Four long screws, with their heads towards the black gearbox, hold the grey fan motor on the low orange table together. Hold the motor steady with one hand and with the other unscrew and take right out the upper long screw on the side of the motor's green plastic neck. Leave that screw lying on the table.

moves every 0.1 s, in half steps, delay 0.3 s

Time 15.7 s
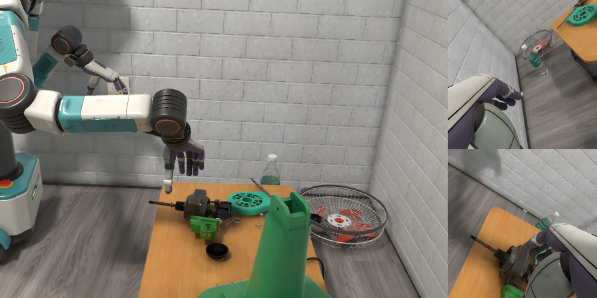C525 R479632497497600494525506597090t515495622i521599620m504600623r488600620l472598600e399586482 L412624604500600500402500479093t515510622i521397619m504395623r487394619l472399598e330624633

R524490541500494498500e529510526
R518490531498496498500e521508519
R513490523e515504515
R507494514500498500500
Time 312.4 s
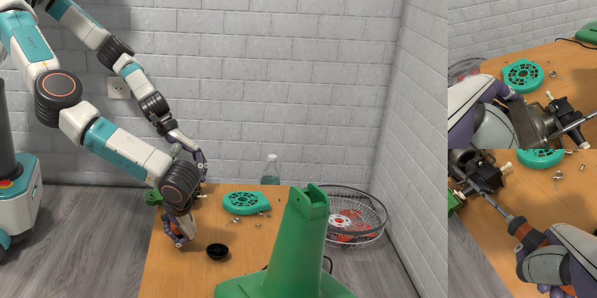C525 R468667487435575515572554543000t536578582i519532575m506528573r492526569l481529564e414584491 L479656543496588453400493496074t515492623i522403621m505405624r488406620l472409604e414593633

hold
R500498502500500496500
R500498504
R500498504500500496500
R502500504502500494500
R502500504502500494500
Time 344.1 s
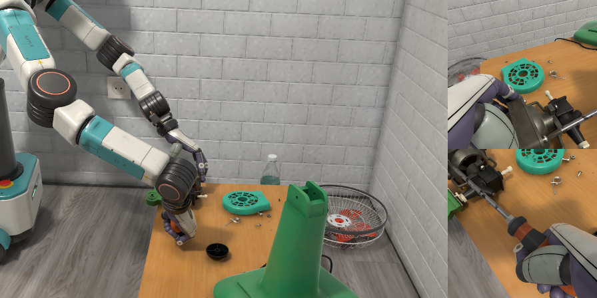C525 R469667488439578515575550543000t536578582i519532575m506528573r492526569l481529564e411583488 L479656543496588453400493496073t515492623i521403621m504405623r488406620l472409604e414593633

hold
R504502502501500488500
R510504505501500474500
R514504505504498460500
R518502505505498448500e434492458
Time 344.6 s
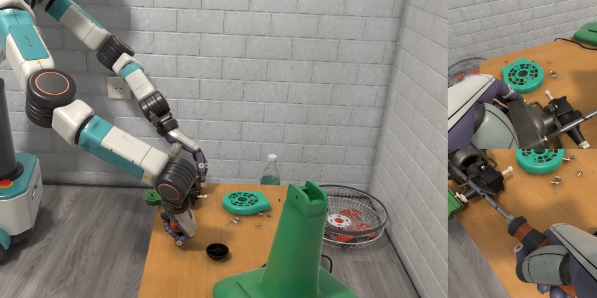C525 R469667488439578515575550543000t536578582i519532575m506528573r492526569l481529564e411583488 L479656543496588453400493496073t515492623i521403621m504405623r488406620l472409604e414593633

R520502505505500442500e432494464
R520500505505500440500
R520498505505500440500
R520496505503500442500
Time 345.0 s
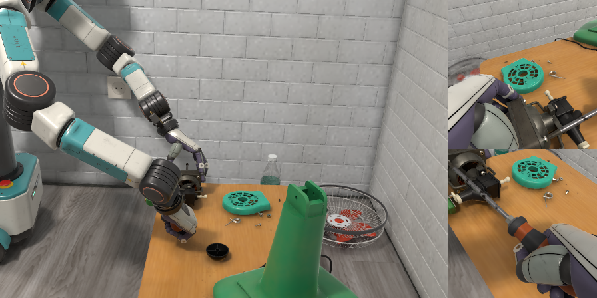C525 R472668489463591517586527544000t536578582i519532575m506528573r492526569l481529564e400582481 L479656543496588453400493496073t515492623i521403621m504405623r488406620l472409604e414593633

R520494505503500442500
R518492505505500442500
R516490503505500442500
R516488503503502440500
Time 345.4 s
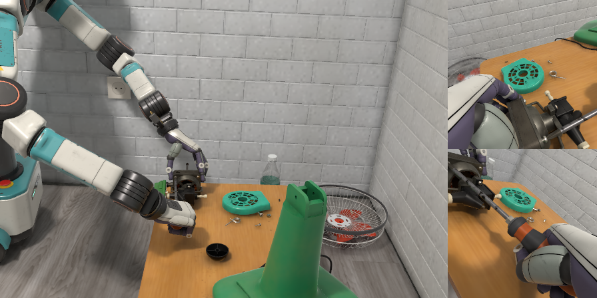C525 R479668489510597521587481545000t536578582i519532575m506528573r492526569l481529564e383591480 L479656543496588453400493496073t515492623i521403621m504405623r488406620l472409604e414593633

R514488503505502440500
R512488503505500442500
R512484503505500442500
R510484503505500444500
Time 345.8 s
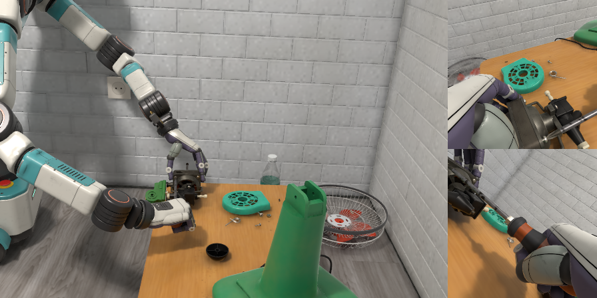C525 R485665490551583524571444543000t536578582i519532575m506528573r492526569l481529564e378607495 L479656543496588453400493496073t515492623i521403621m504405623r488406620l472409604e414593633

R506486502504500458500
R504490502503500474500
R502496498
R500502494500500504500
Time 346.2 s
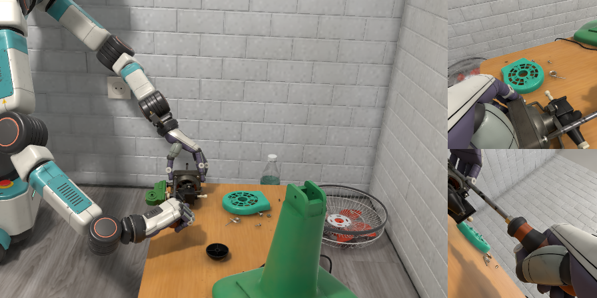C525 R488661490578557526544420541000t536578582i519532575m506528573r492526569l481529564e387611504 L479656543496588453400493496073t515492623i521403621m504405623r488406620l472409604e414593633

R499504490499500516500
R497506490499498526500
R492512492496498544500e442494465
R488518495495500560500e433480446
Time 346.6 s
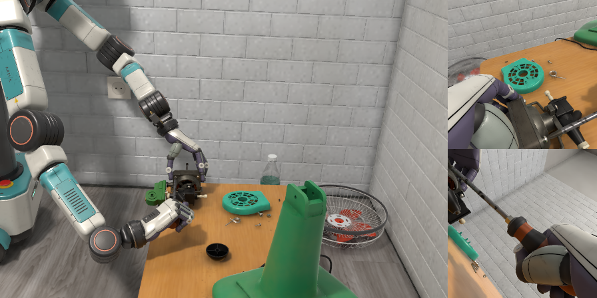C525 R488660489583549526537416540000t536578582i519532575m506528573r492526569l481529564e391610504 L479656543496588453400493496073t515492623i521403621m504405623r488406620l472409604e414593633

R484518499496502566500e450460431
R484514499496500568500e480438423
R482512501494500570500
R480510501494500570500
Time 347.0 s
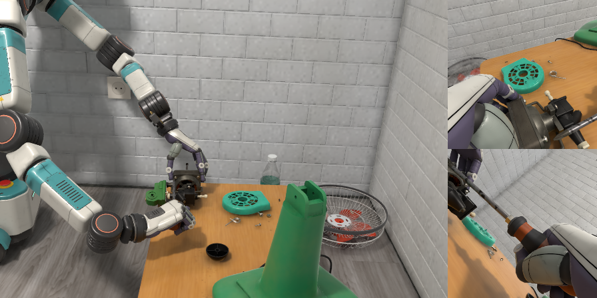C525 R486664488564572525560432542000t536578582i519532575m506528573r492526569l481529564e382608498 L479656543496588453400493496073t515492623i521403621m504405623r488406620l472409604e414593633

R476508499496500568500
R476504497496500568500
R474502495496502568500
R474498495494502570500
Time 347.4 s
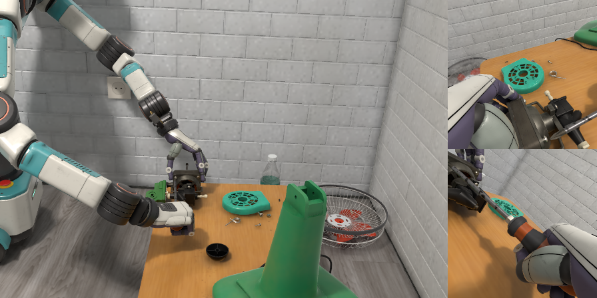C525 R481668488519596521585473545000t536578582i519532575m506528573r492526569l481529564e383592482 L479656543496588453400493496073t515492623i521403621m504405623r488406620l472409604e414593633

R476494497494500570500
R478492499494500566500
R484492503497500550500
R492492508498500530500
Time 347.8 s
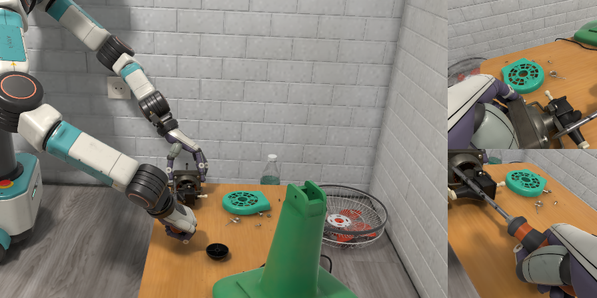C525 R473669487469593517587521544000t536578582i519532575m506528573r492526569l481529564e398583480 L479656543496588453400493496073t515492623i521403621m504405623r488406620l472409604e414593633

R498496506499500514500
hold
R500500504
hold
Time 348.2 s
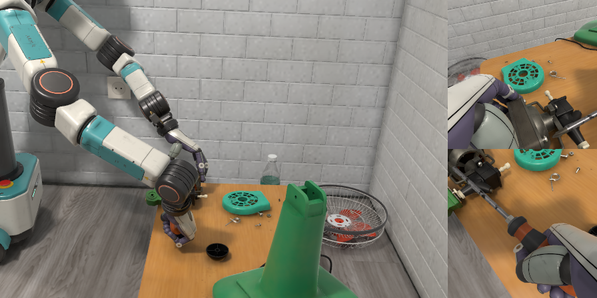C525 R468666486436575514573554542000t536578582i519532575m506528573r492526569l481529564e414583490 L479656543496588453400493496073t515492623i521403621m504405623r488406620l472409604e414593633

hold
R502500502502500498500
R502500504502500496500
R502498506500500496500
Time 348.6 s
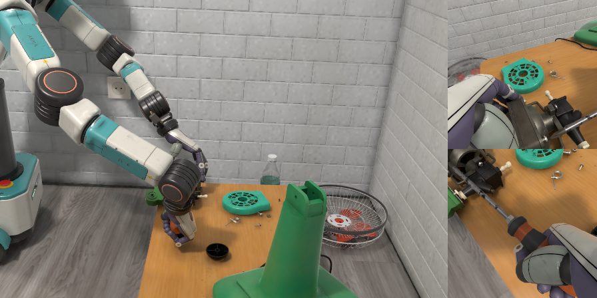C525 R468667487435575514572555543000t536578582i519532575m506528573r492526569l481529564e414583490 L479656543496588453400493496073t515492623i521403621m504405623r488406620l472409604e414593633

R502498506500500496500
R502500504500500494500
R502500504
hold
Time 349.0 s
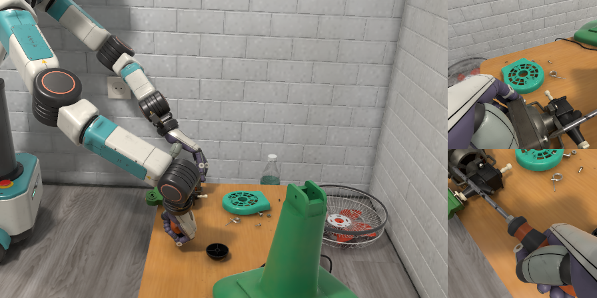C525 R469667487437576515573553543000t536578582i519532575m506528573r492526569l481529564e413583490 L479656543496588453400493496073t515492623i521403621m504405623r488406620l472409604e414593633

R500500504500500498500
hold
hold
R502500500
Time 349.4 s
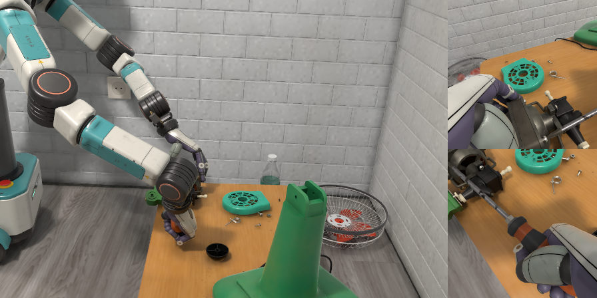C525 R469667488439577515575551543000t536578582i519532575m506528573r492526569l481529564e411583488 L479656543496588453400493496073t515492623i521403621m504405623r488406620l472409604e414593633

hold
R500500500
hold
R500500502
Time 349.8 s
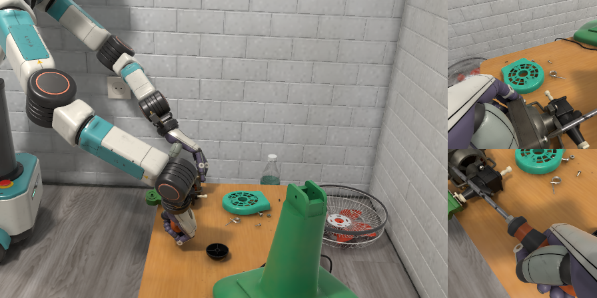C525 R469667488439578515575550543000t536578582i519532575m506528573r492526569l481529564e411583488 L479656543496588453400493496073t515492623i521403621m504405623r488406620l472409604e414593633

hold
hold
hold
R500500500
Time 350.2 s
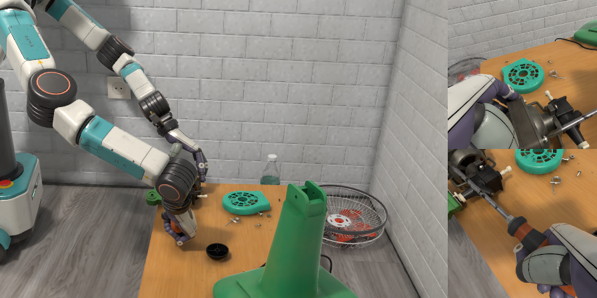C525 R469667488439578515575550543000t536578582i519532575m506528573r492526569l481529564e411583488 L479656543496588453400493496073t515492623i521403621m504405623r488406620l472409604e414593633

hold
hold
hold
R498500500
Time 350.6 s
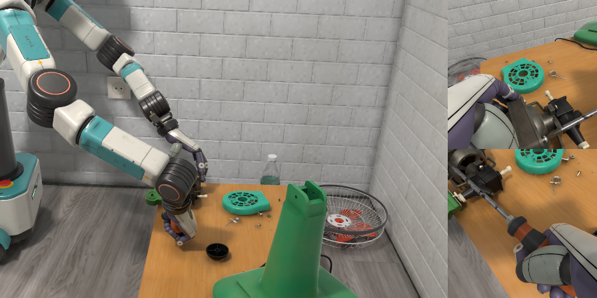C525 R469667488439578515575550543000t536578582i519532575m506528573r492526569l481529564e411583488 L479656543496588453400493496073t515492623i521403621m504405623r488406620l472409604e414593633

hold
Li500525502r499508501
hold
hold
